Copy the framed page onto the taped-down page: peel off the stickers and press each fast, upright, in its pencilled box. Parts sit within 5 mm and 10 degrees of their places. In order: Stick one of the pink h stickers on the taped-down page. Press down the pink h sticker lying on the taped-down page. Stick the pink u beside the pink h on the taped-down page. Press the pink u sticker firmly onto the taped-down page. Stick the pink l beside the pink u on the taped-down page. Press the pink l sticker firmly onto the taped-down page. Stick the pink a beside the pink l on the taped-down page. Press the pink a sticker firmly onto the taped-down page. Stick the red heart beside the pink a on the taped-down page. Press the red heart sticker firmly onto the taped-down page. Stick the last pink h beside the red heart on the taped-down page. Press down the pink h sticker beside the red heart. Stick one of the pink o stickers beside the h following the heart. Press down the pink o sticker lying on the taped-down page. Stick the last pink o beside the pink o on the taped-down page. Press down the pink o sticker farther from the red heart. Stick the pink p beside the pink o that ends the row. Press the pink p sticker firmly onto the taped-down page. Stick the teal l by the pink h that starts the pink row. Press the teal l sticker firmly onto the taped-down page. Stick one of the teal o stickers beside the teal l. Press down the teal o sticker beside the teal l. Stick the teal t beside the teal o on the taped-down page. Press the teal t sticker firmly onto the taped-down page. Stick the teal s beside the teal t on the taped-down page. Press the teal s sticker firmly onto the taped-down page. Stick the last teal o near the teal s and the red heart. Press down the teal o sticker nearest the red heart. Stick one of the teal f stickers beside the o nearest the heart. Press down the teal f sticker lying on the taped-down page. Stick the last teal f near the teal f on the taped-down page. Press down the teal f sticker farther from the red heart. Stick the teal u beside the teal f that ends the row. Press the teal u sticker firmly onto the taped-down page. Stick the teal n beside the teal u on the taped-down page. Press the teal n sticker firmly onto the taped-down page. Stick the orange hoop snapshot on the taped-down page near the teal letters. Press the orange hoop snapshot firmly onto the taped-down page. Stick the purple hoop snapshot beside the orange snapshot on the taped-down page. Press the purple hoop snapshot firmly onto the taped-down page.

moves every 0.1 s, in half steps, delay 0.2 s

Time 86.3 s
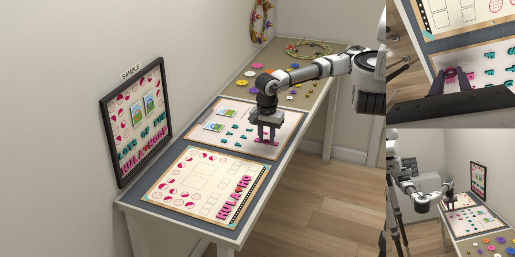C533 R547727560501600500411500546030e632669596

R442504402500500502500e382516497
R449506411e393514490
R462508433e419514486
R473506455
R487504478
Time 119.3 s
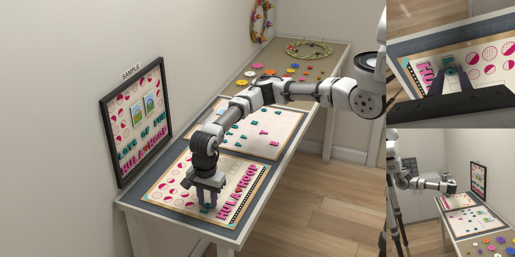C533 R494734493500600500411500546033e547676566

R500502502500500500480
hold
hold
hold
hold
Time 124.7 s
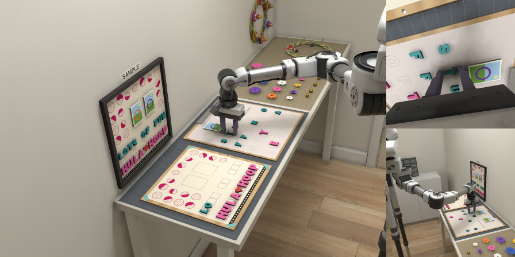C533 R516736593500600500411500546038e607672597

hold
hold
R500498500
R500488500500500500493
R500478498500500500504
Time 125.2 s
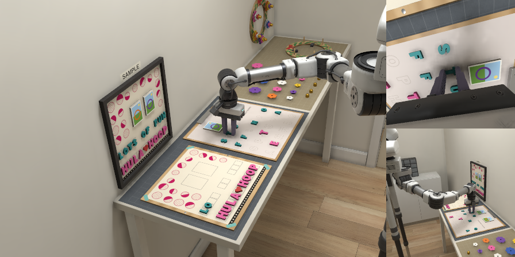C533 R516736593500600500411500546024e607672597

R497470486
R493468471
R487470445
R482478424
R480488406
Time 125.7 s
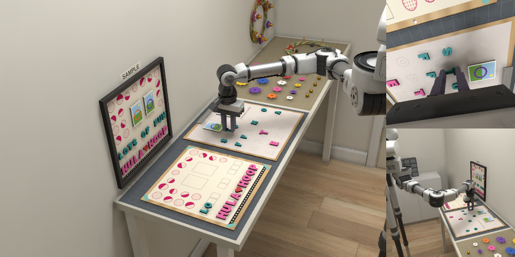C533 R515729589500600500411499546024e606669597

R478496396e451510491
R475500391
R475502391
R477502392
R477502392
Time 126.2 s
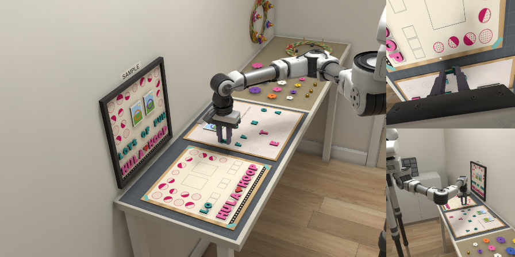C533 R510727563500600500411500546024e596669596

R475500391e428514474
R475500391
R475500393
R477500392
R477500390
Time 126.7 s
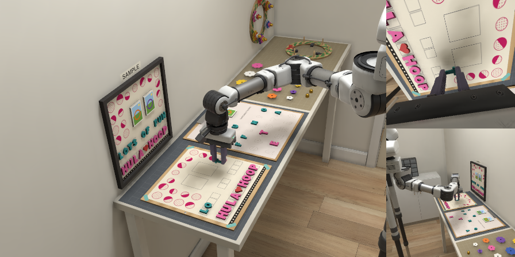C533 R504727535500600501411500546024e578671590

R475500393
R477504399
R481506408e439512448
R486508429
R489506453
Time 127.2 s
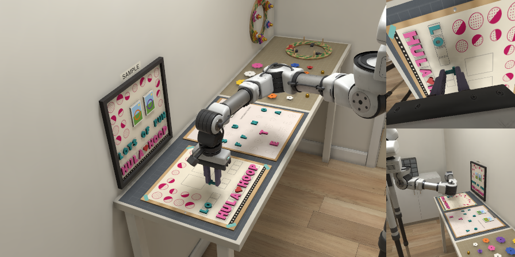C533 R498728508500600500411500546024e558672578

R493504477
hold
hold
hold
R502514500
R502528500
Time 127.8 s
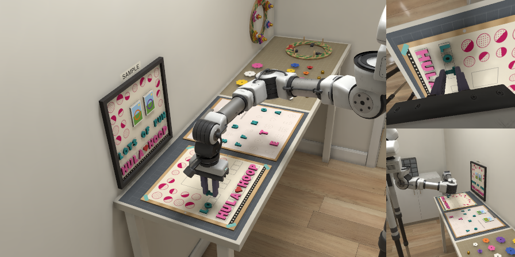C533 R496729499500600500411500546024e551673571

R502532500
R502524500
R502516500
R500510502
R500506502
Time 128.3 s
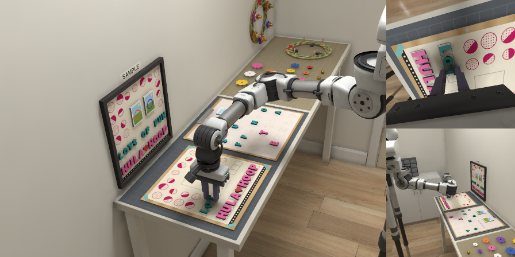C533 R497734499500600500411500546024e552676571

R500504500
R500504500
R500504500500502500510
R500504500500502500509
hold
hold
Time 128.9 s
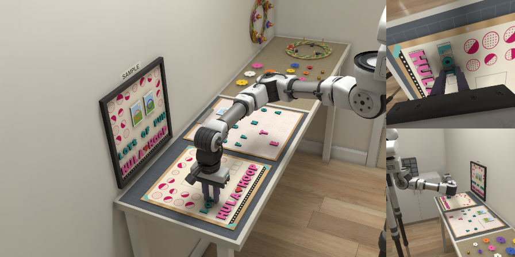C533 R497736499500600500412500547024e552676571

hold
R500490500
R500484500
hold
R500498500
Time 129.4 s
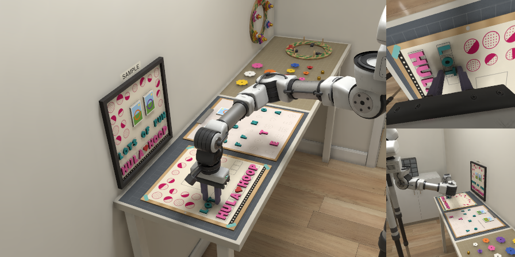C533 R497736499500600500412500547033e552676571

hold
R500502500500500500479
hold
R500500500
hold
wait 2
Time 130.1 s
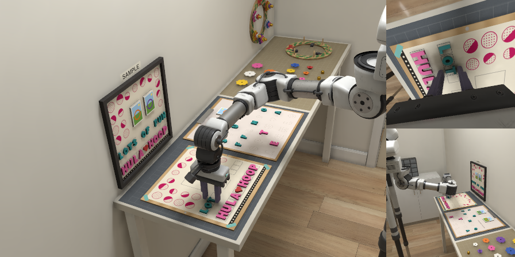C533 R497734499500600500412500547028e552676571

hold
R500502500
R500504500
R500504500
R500504500
hold
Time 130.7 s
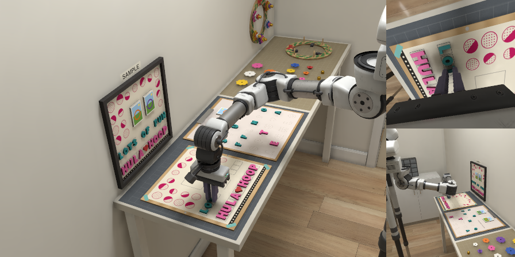C533 R497735499500600500412500547012e552676571

R500506500
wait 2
R500496500
R500486502500500500526
R503474512
R504466528
R508470554
R513478575e552494546
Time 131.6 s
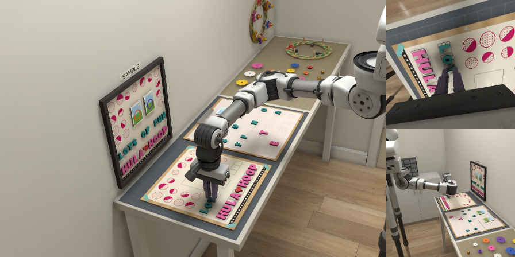C533 R497732500500600500412500547018e552674572

R518488594
R518496603
R519500607
R519500609
R519500609
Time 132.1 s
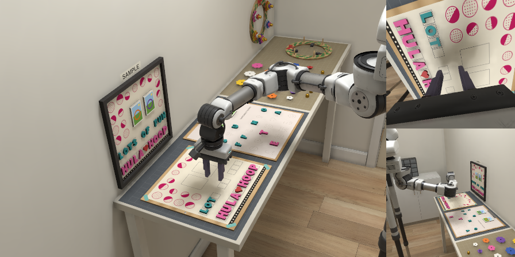C533 R500727520500600500412500547038e565672583

R519500609e571500531
R519500607
R519500607
R519500607
R519500607
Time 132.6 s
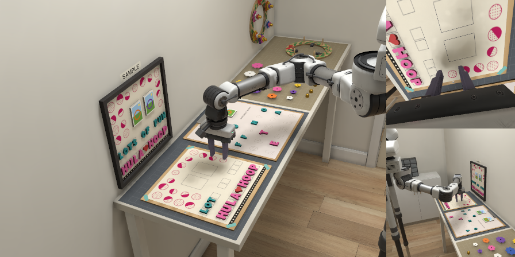C533 R505727548500600500412500547038e584671592

R518504603
R517506592
R514508569e526502504
R508506545e517506502
R503504522
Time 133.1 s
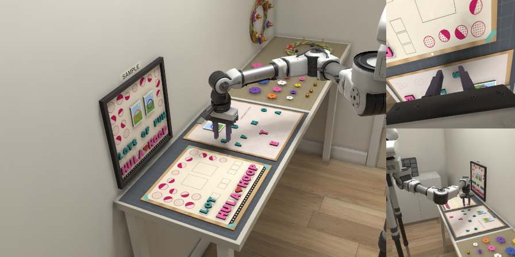C533 R509728574500600500412500547038e598668596

hold
R500500500
R500500500
R500502500
R500516500
R500528500500498500500
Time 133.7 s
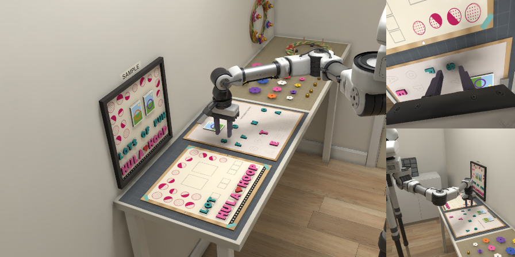C533 R510729581500600500412500547038e600669596

R498532500
R498526500
R500518500
R500510500
hold
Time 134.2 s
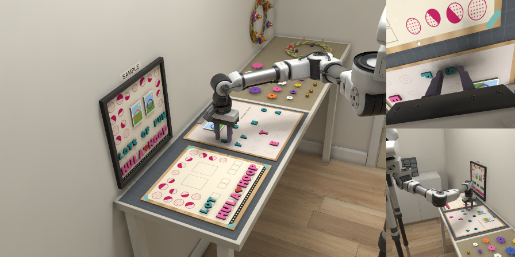C533 R510735581500600500411500546038e600672596

hold
R500500500500500500483
hold
hold
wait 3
R500498500
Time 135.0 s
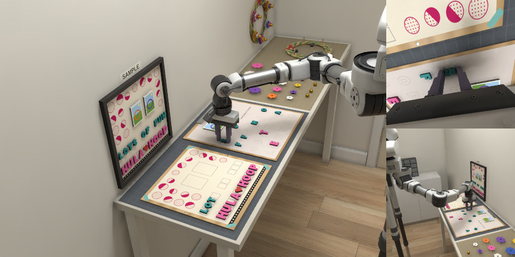C533 R510736581500600500411500546024e600672596

R500488500500500500496
R500478498
R499470486
R495468468
R491470443
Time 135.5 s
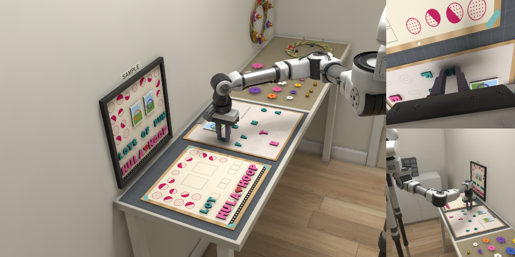C533 R510734581500600500411500546024e600671596

R487478419
R485488399e457506490
R483496389e447512486
R484502385e440512481
R484502385e435508478
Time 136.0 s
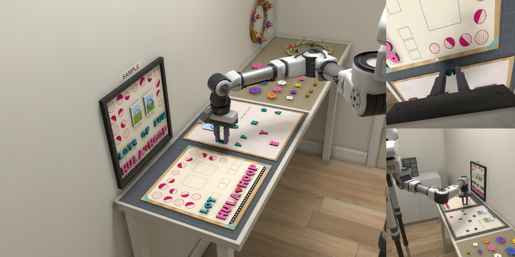C533 R508727564500600500411500546024e593669595

R484500385e430506473
R484500385e427508468
R484500385e425510462
R484500385
R485504391
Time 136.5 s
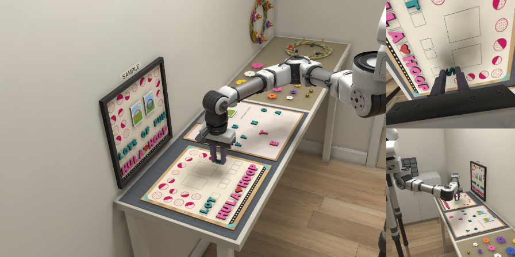C533 R504727534500600500411500546024e576671589

R485506401
R489508425
R493506450
R497504476
R498502492
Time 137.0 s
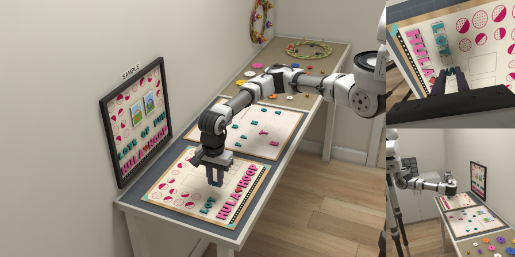C533 R500728508500600500411500546024e558673578

hold
hold
R500514500
R500528500
R500530500
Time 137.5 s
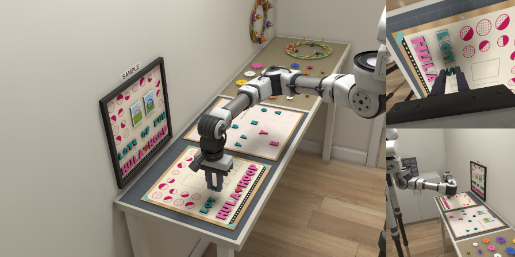C533 R500729505500600500411500546024e556673576

R500524500
R500516500
R500512500
hold
R500504500
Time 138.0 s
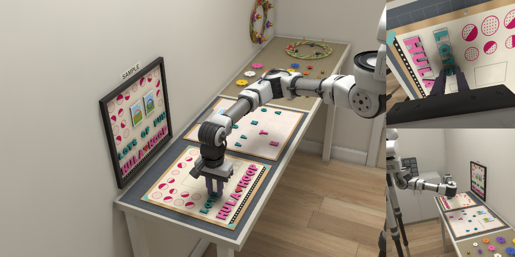C533 R500735505500600500411500546024e557676576

hold
R500504500500500500510
R500504500500500500509
hold
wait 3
R500498500
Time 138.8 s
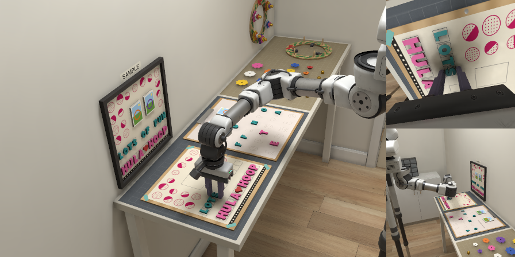C533 R500736505500600500411500546034e557676575

R500490500
R500484500
R500488500
R500498500
hold
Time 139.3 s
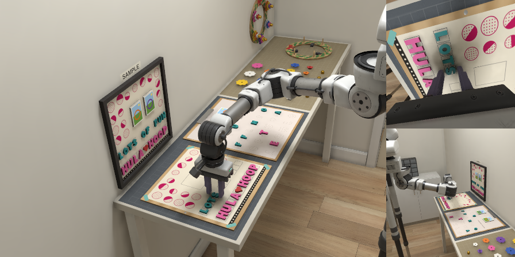C533 R500734505500600500411500546033e557675576

R500502500500500500480
hold
hold
hold
hold
hold
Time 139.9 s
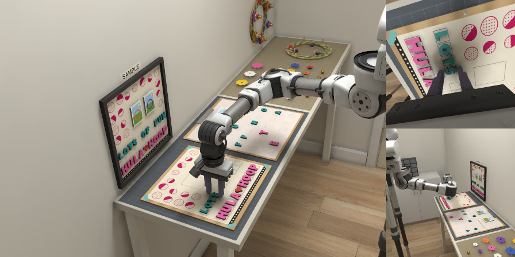C533 R500734505500600500411500546031e557675576

hold
R500502500e500506498
R500504500e501512498
R500504500e502508500
R500504500
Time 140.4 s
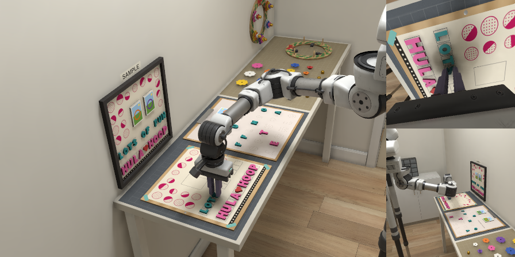C533 R500735505500600500411500546013e557676576

hold
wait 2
R500496500
R500486502500500500525
R505472513
R513466530
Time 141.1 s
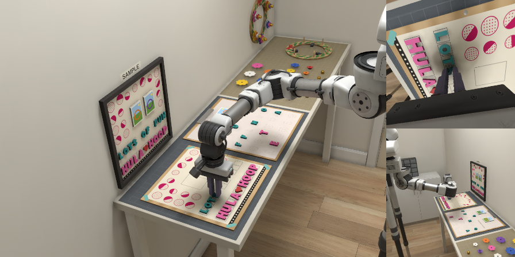C533 R500734505500600500411500546013e557677575

R523470554
R532478577
R541488595
R547496604e597496554
R548500610e601500546
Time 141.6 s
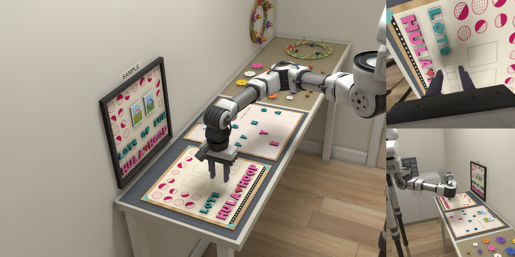C533 R505727518500600500411500546038e565672583

R548500610e601500538
R548500610
R548502610
R548500610
R548500608
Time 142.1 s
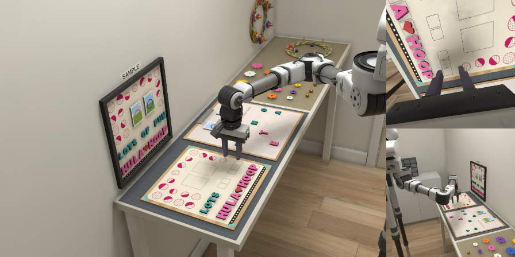C533 R517727546500600500411500546038e591672594

R548500608e586492507
R546500610e581496502
R546500610e576494499
R548500610e569490496
R548500608e560490494
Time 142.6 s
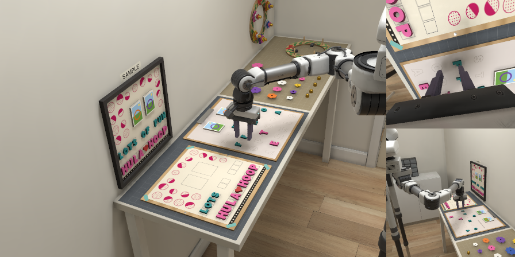C533 R529727574500600500411500546038e615669597

R548500608e554488494
R548500610e548488493
R548500610e537492493
R548498608e529496493
R547500606
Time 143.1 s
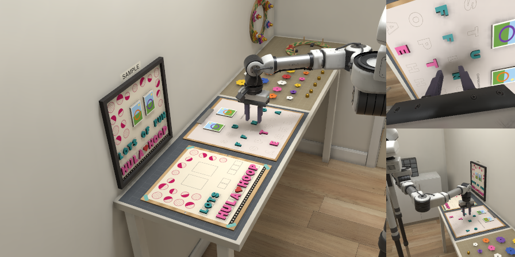C533 R542727603500600500411500546038e631666596

R544504603
R540506593
R531506571501500498500
R521506548
R509504522
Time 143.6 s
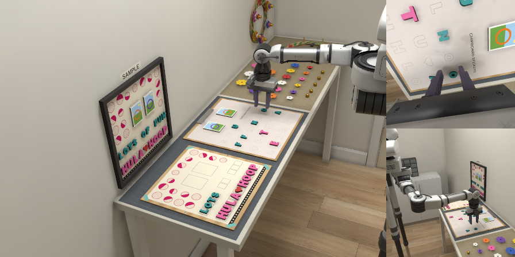C533 R553728629499600499411500546038e637665595

R504502507
R500500500
hold
R500502500
R500514500
R500528500
R498532500
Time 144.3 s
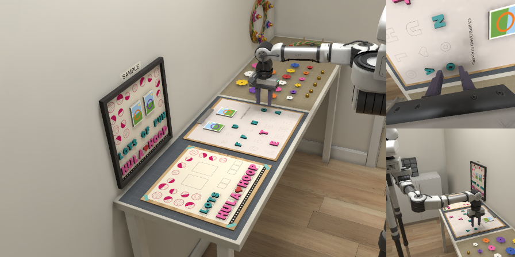C533 R555729633500600500411500546038e637665595

R498526500
R500518500
R500510500
hold
hold
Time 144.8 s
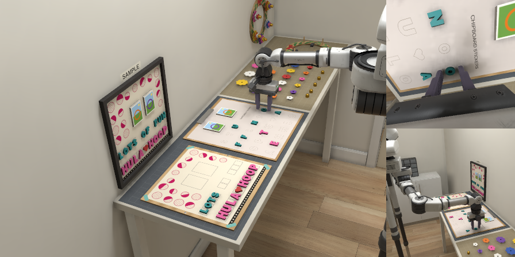C533 R555735633500600500411500546038e636668595

R500500500500502500482
hold
hold
hold
hold
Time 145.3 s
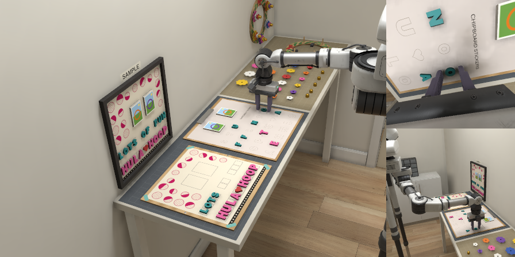C533 R555736633500600500412500547037e636668595

hold
R500498500
R500488500
R500478498
R495470487
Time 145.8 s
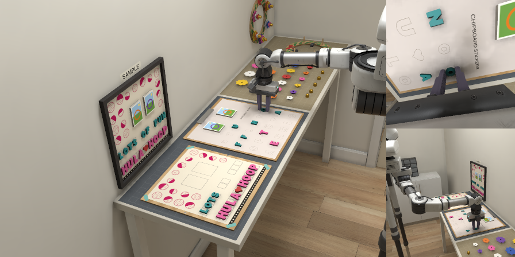C533 R555735633500600500412500547024e636668595

R487468470e506494499
R477472446
R468478423
R459488405
R453496396
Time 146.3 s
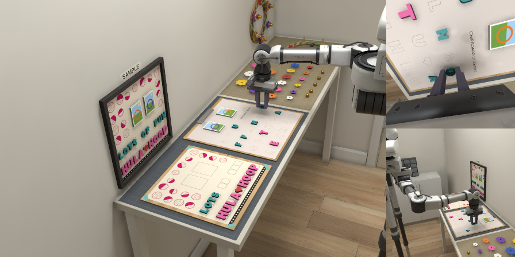C533 R551728625500600500412500547024e637666595

R452500392
R452500392
R452500392e463514507
R452502390
R452502390
